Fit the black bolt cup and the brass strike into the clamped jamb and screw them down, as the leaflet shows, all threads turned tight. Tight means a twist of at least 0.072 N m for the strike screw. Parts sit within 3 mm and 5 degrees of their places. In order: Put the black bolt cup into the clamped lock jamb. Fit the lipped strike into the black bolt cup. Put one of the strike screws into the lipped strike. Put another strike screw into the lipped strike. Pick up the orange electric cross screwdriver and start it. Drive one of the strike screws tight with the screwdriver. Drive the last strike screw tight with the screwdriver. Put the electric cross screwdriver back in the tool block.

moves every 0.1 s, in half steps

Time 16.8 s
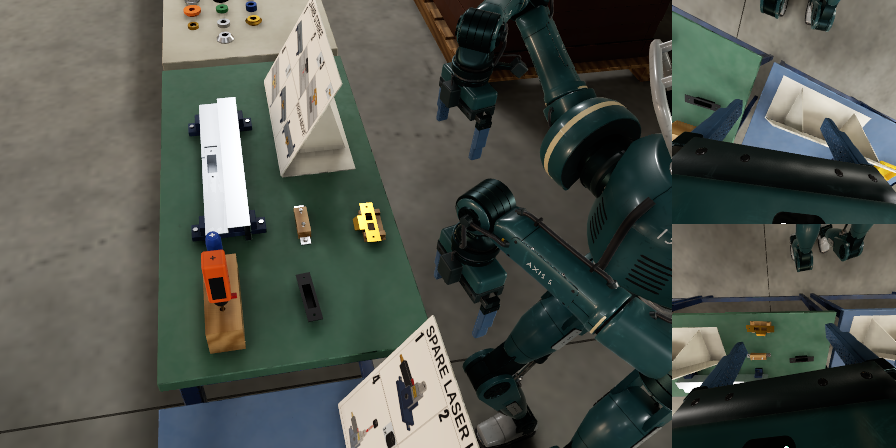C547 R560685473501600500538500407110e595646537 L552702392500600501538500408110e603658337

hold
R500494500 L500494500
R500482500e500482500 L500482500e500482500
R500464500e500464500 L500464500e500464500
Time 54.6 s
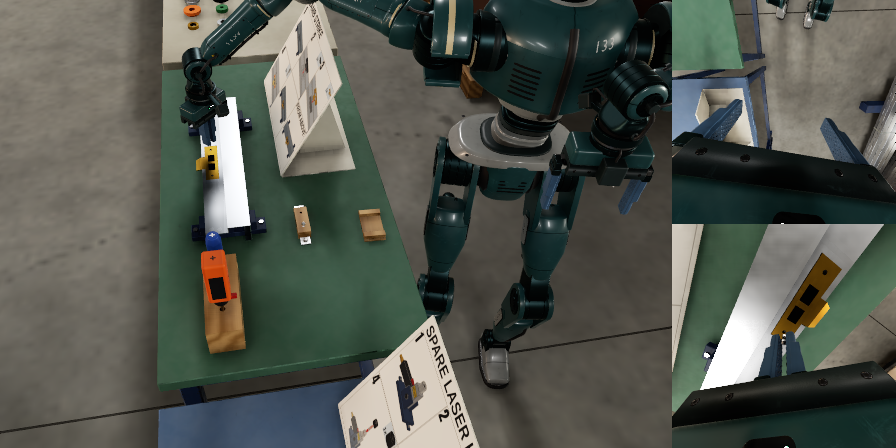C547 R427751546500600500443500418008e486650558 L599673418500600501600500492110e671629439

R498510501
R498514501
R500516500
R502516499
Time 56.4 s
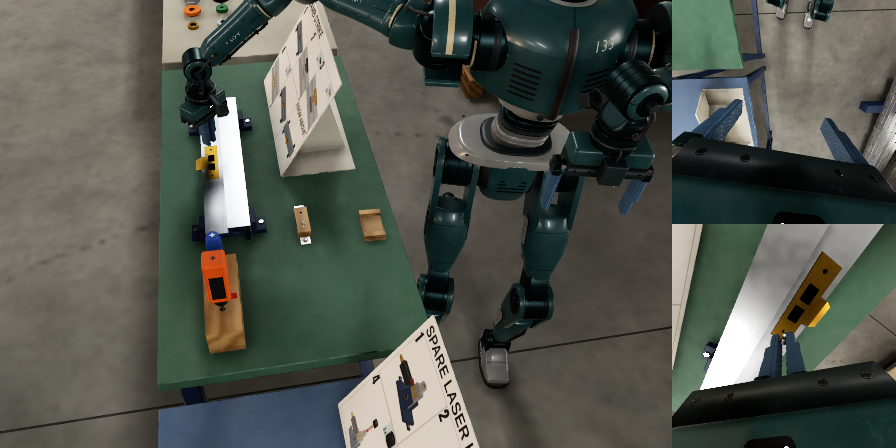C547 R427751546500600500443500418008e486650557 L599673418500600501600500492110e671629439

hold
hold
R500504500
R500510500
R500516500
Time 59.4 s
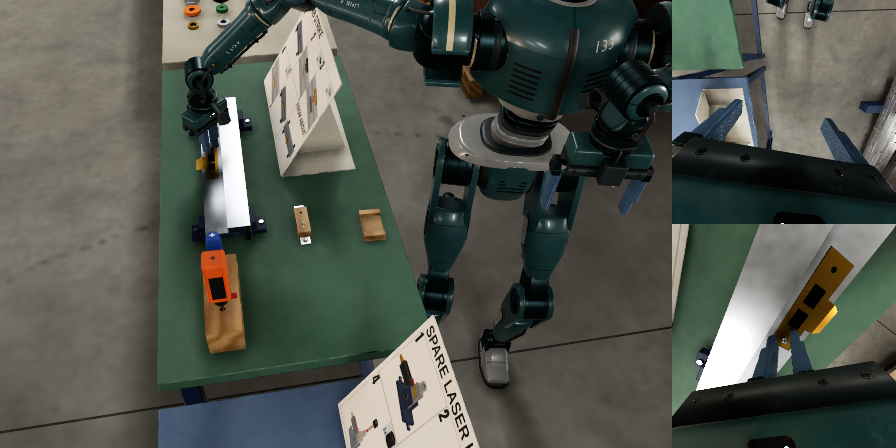C547 R427757546500600500443500418018e484654556 L599673418500600501600500492110e671629439

R507488489
R517476474
R534462449e512454509
R552458424
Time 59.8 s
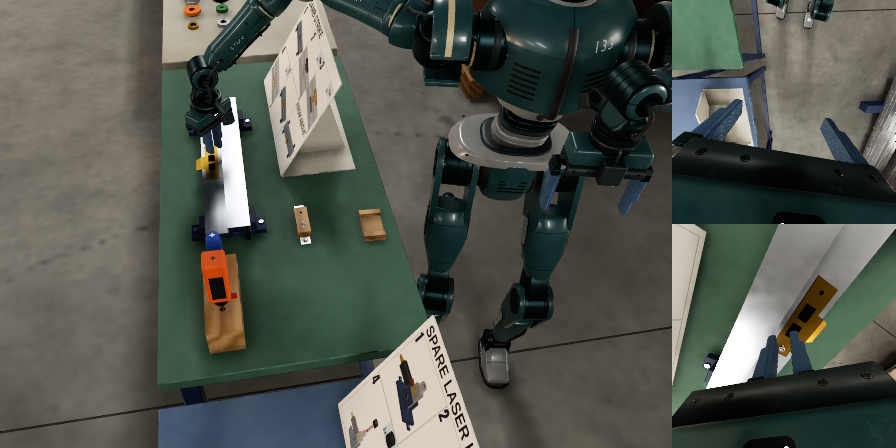C547 R432751539500600500443500418018e486649557 L599673418500600501600500492110e671629439

R569460405
R579472403
R587484401
R593492402
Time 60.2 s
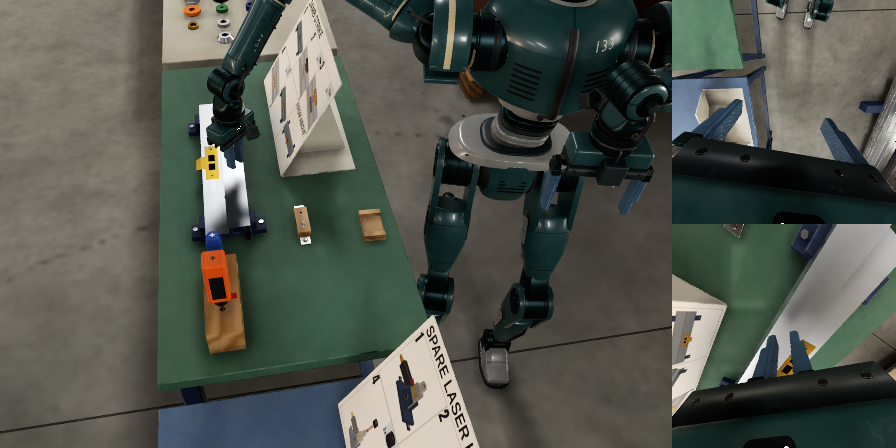C547 R446746521500600501443500418018e487637554 L599673418500600501600500492110e671629439

R596498407e496478474
R600504409497500499500
R603512415
R604520421
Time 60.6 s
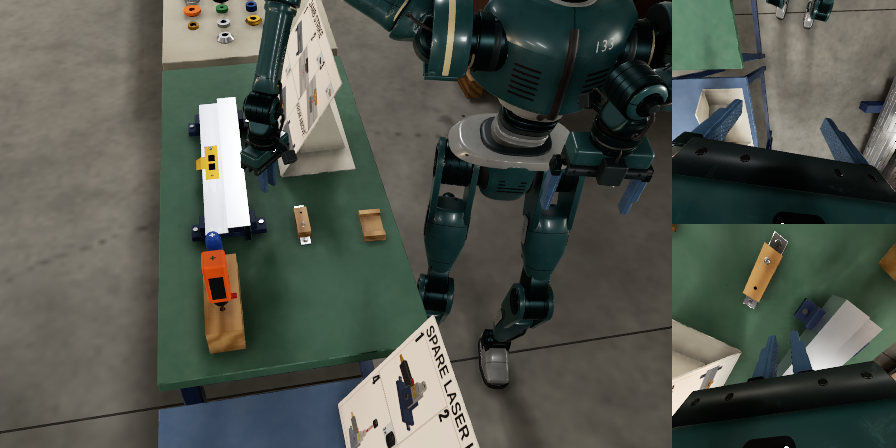C547 R469747501500600500443500418018e486633547 L599673418500600501600500492110e671629439

R602532429500500500500
R592540440e472546461
R565538461
R541530475
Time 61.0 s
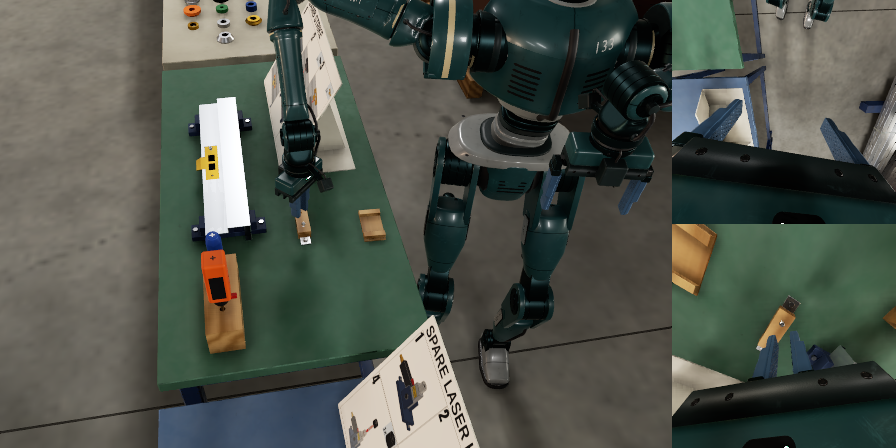C547 R485754490500600500444500417018e480641539 L599674418500600501600500492110e671629439

R517518490
hold
hold
hold
R499510503
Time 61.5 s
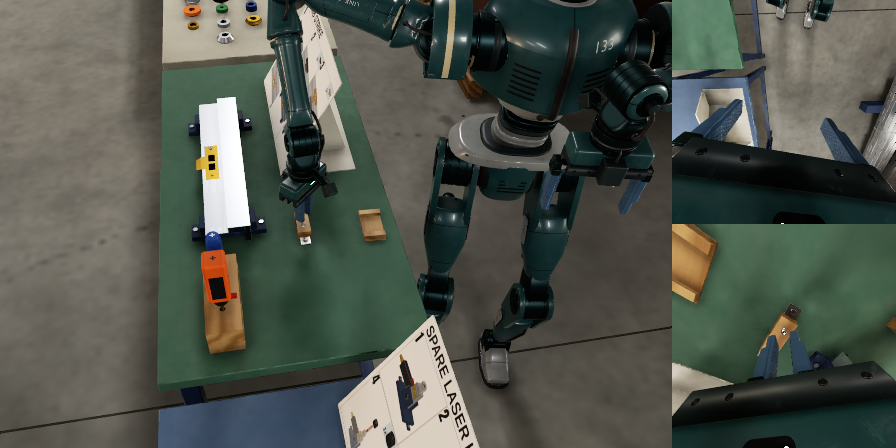C547 R487756489500600500443500418018e479643537 L599673418500600501600500492110e671629439

R499522503
R500530500
R500530500499500498500
R500522500
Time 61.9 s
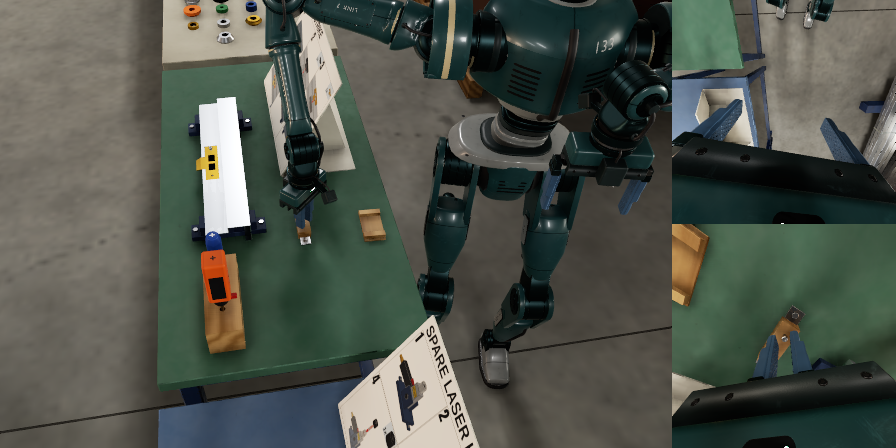C547 R487762489500600500443500418018e478647535 L599673418500600501600500492110e671629439

R498512501
R500506500
hold
hold
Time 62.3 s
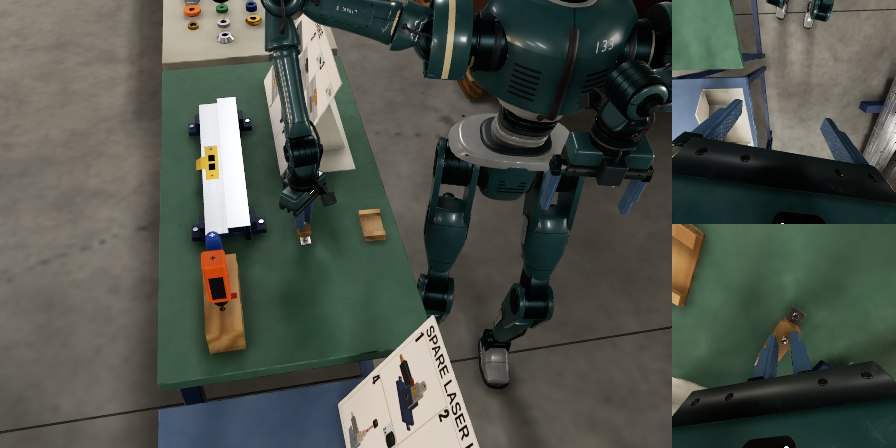C547 R487763489500600500443500418018e478648534 L599673418500600501600500492110e671629439

R500500500500500500482
hold
hold
hold
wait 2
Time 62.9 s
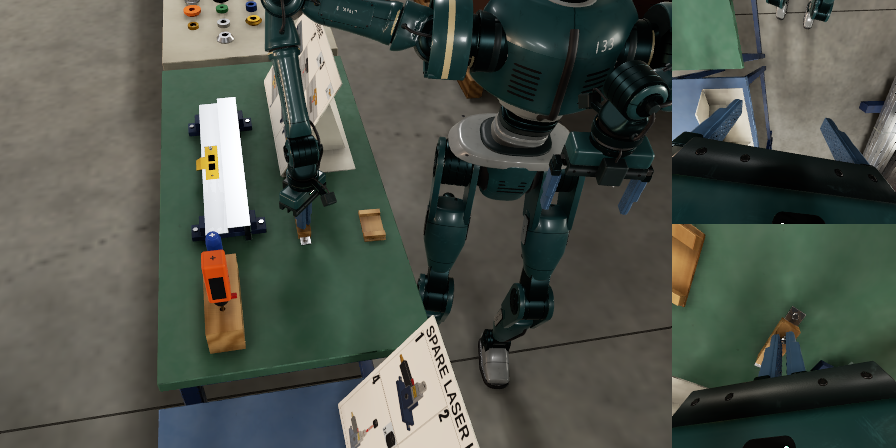C547 R487763489500600500443500418008e478648534 L599673418500600501600500492110e671629439

R500494500
R498486501
R490470506500504500500
R476454514500510500500
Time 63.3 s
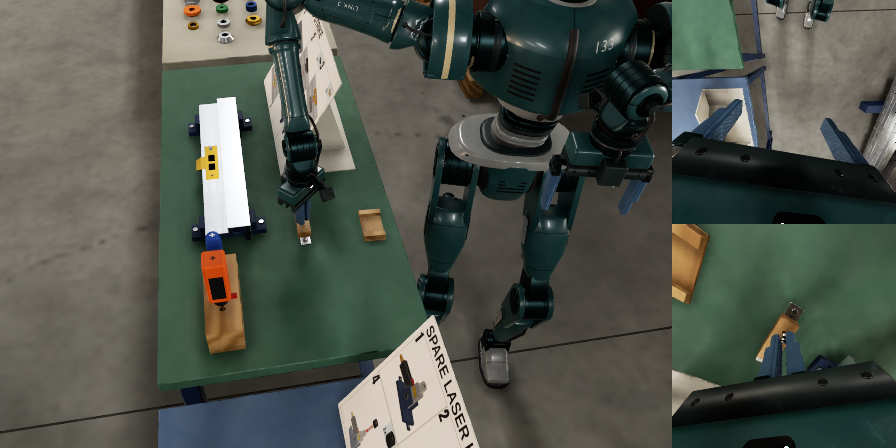C547 R487760490501600499443500418008e478645535 L599673418500600501600500492110e671629439

R450442530501520502500
R428440543500528500500
R408448553500536500500e530456550
R401460560500542500500
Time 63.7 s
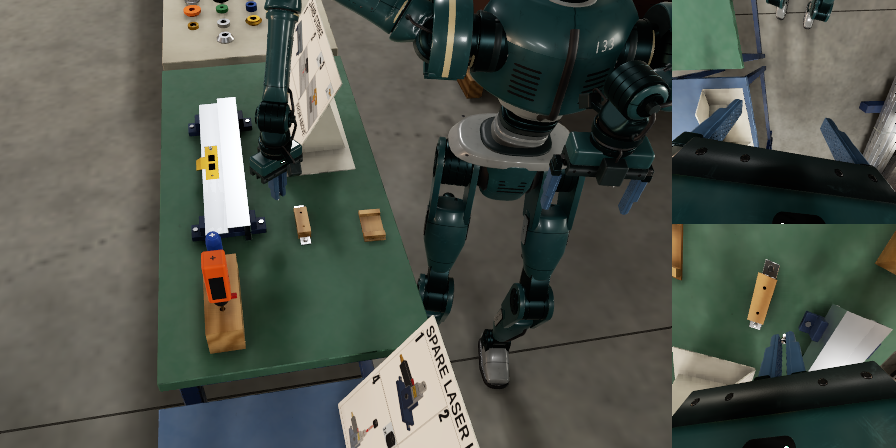C547 R470747499500600500425500433008e484635544 L599673418500600501600500492110e671629439

R396472563500546500500
R392482565500546500500
R391492563500544500500
R391500563500544500500
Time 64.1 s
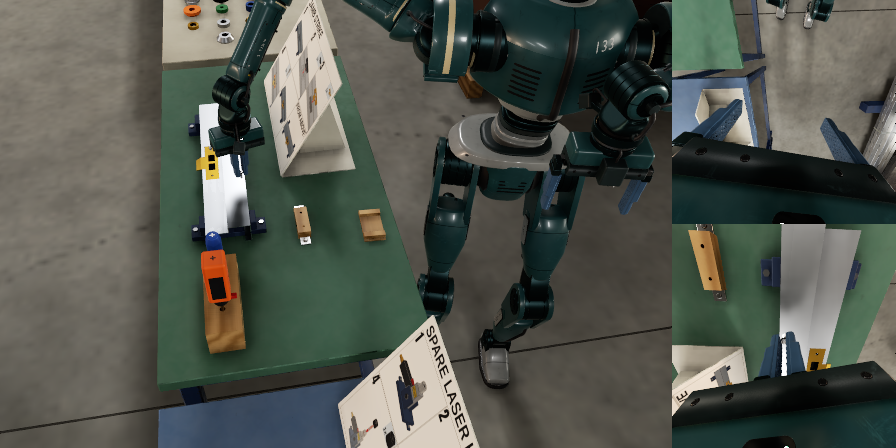C547 R448744513500600500408500461008e486635549 L599673418500600501600500492110e671629439

R401516560500538500500
R413530553500532500500
R437534538501522502500
R461528521501512502500
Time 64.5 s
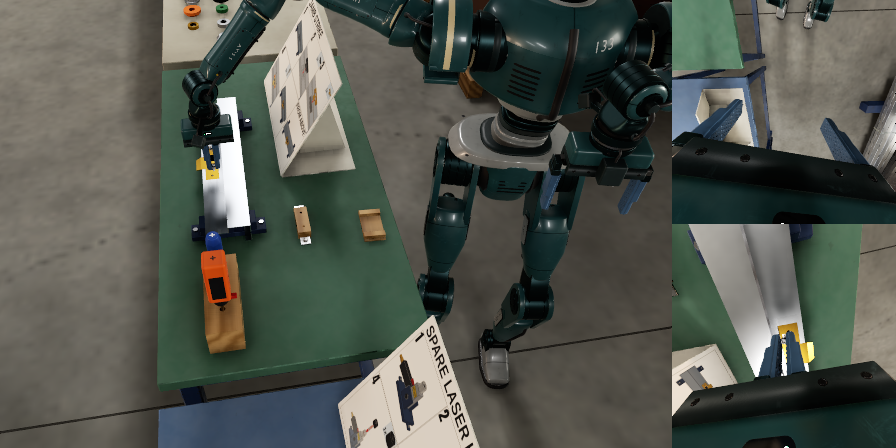C547 R432750522501600500402501480008e482643547 L599673418500600501600500492110e671629439

R484516508501506502500
hold
hold
hold
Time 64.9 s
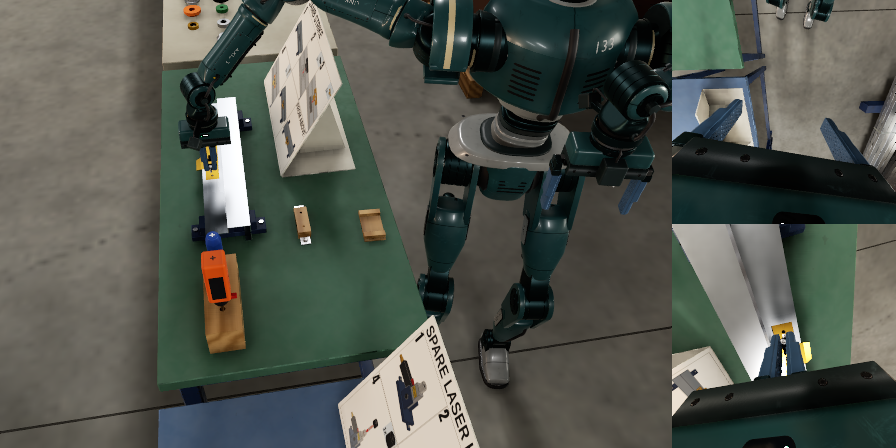C547 R431751523500600500402500482008e481645546 L599673418500600501600500492110e671629439

R501504502
R502508503
R503510501
R503510501
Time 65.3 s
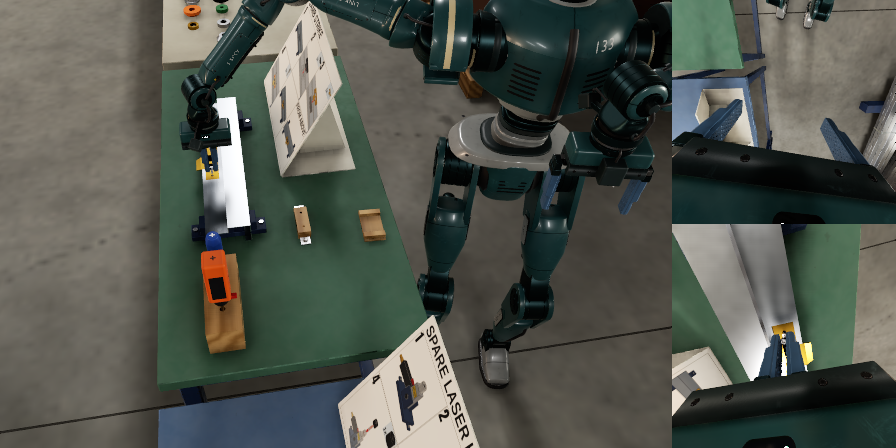C547 R431753523500600500402500482008e481646546 L599673418500600501600500492110e671629439

R503512501
R500512500
R500512500
R500514500
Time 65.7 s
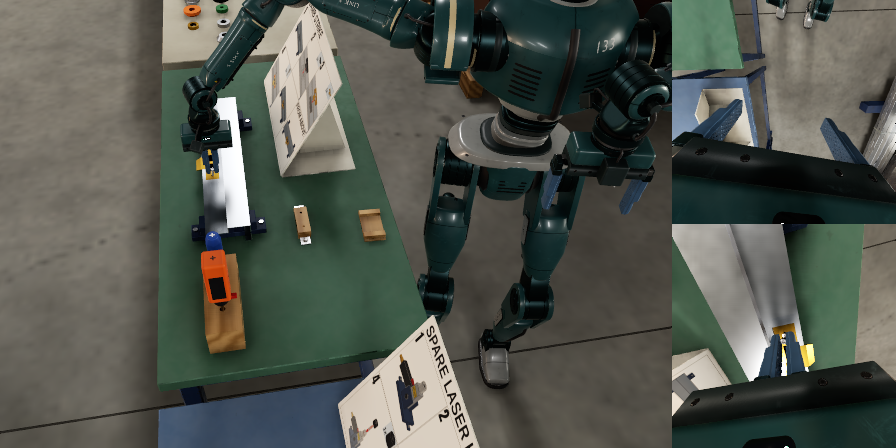C547 R431754523500600500402500482008e481647545 L599673418499600501600501492110e671629439

R500518500
R499522498
hold
hold
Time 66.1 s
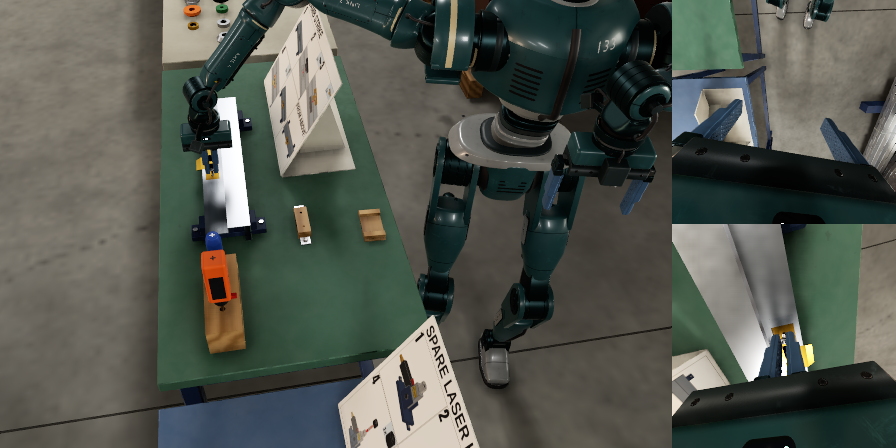C547 R431754523499600500402499482008e481647545 L600674418499600501600501492110e671629439

hold
R502514499
R502508499
R502502499
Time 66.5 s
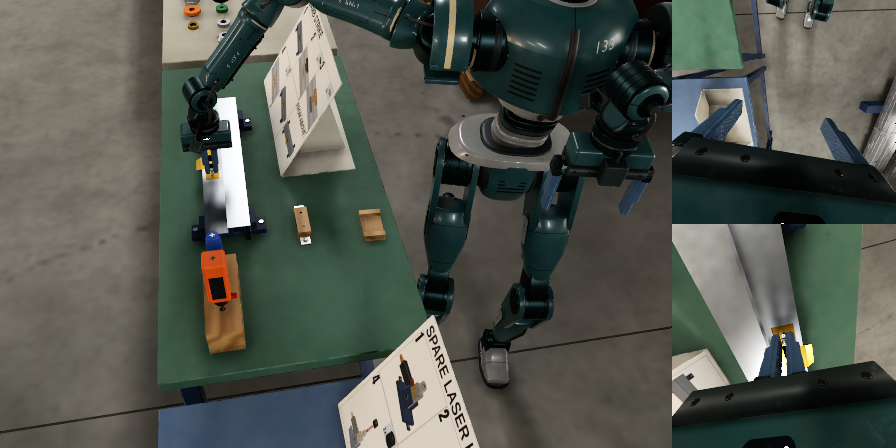C547 R431754523500600500402500482008e481647545 L599674418500600501600500492110e671630439

R502498499
R502496499
R500494500
hold
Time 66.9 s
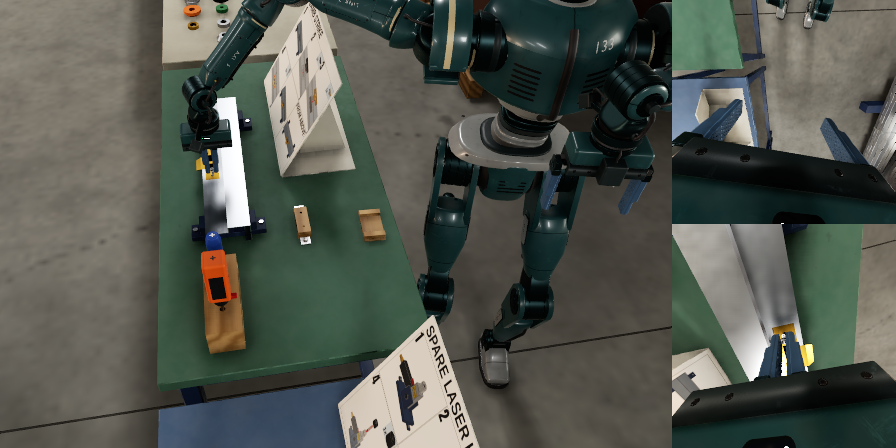C547 R431753523500600500402500482008e481646545 L599673418500600501600500492110e671629439

hold
hold
R499502498
R496502498
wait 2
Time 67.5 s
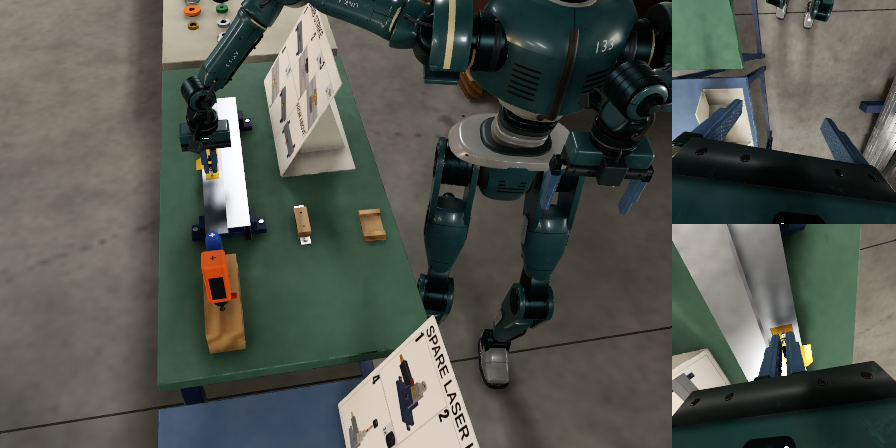C547 R431753523500600500402500482008e481646545 L599673418500600501600500492110e671629439

hold
R502502499
R500504500
R500504500
R500504500
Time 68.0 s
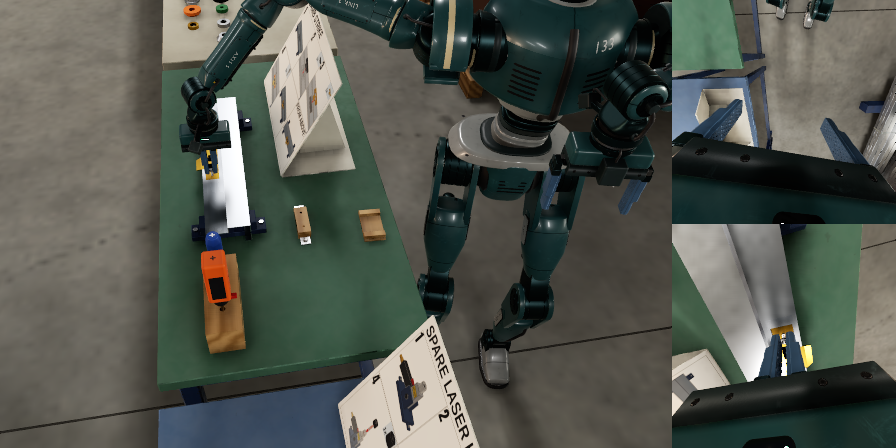C547 R431754523500600500402500482008e481647545 L599673418500600501600500492110e671629439

R502506499
R500506500
R500506500
R500504500
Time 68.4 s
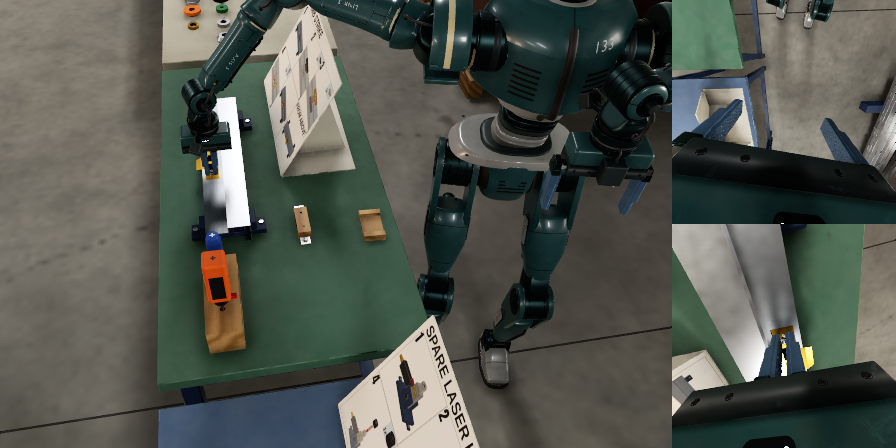C547 R431755523500600500402500482008e480647544 L599673418500600501600500492110e671629439

hold
hold
R500506500
R500510500
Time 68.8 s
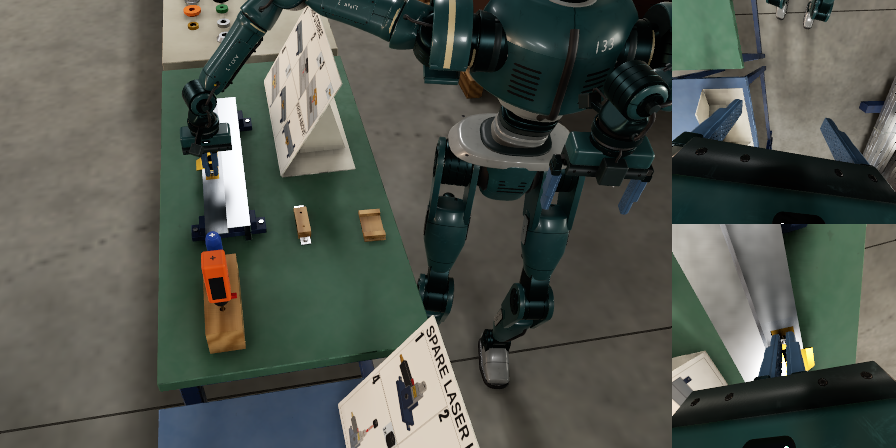C547 R431756523500600500402500482008e480648544 L599673418500600501600500492110e671629439

R500508500
hold
hold
R500500500500500500510
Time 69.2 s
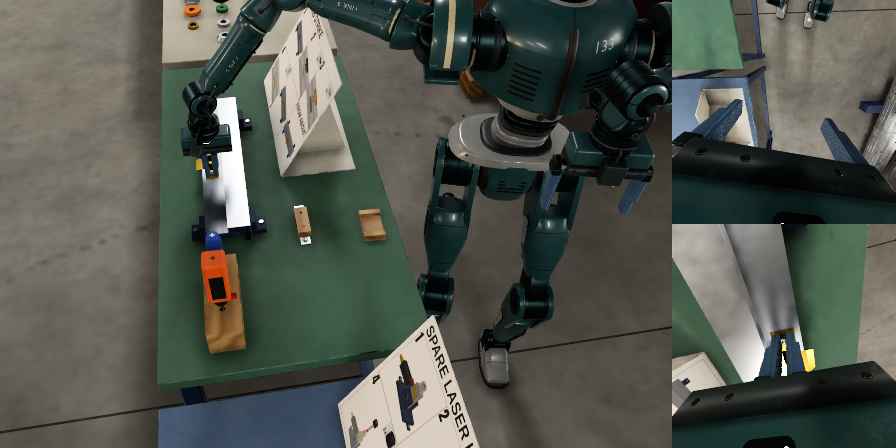C547 R431757523500600500402500482009e480648544 L599673418500600501600500492110e671629439

hold
hold
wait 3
R499490498
R501478495500504500500e508492516
